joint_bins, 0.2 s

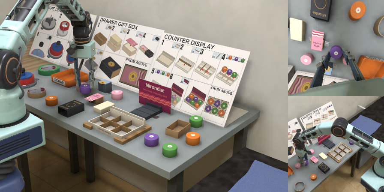R joints -30 57 3 67 -3 55 2, 575 323 63, 1 0 -100, -51 86 -1, 47. Torso joints 372. Base. Camera -462 -1049 739, 66 64 -40, 70 -71 0

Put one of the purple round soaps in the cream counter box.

133 112 129 140 130 132 127 70 128 128 128 128
